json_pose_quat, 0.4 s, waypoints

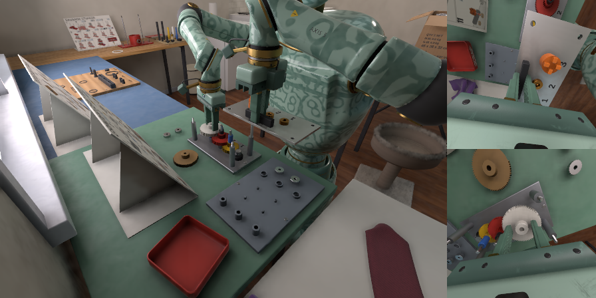R 476 -70 82, 1 0 -100, -5 -100 0, 39. L 474 158 213, 0 0 -100, -99 -16 0, 12. Base. Camera 791 510 461, -43 -68 -59, -84 54 -1
{"right": {"position": [0.476, -0.070, 0.082], "rotation": [0.001, -1.000, 0.027, -0.003], "gripper": 0.039}, "left": {"position": [0.474, 0.158, 0.213], "rotation": [0.003, -0.763, 0.647, 0.000], "gripper": 0.012}, "base": [0.000, 0.000, 0.000]}

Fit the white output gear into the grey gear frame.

{"right": {"position": [0.475, -0.070, 0.105], "rotation": [0.001, -1.000, 0.027, -0.004]}, "left": {"position": [0.474, 0.157, 0.215], "rotation": [-0.001, -0.763, 0.647, -0.003], "gripper": 0.000}}
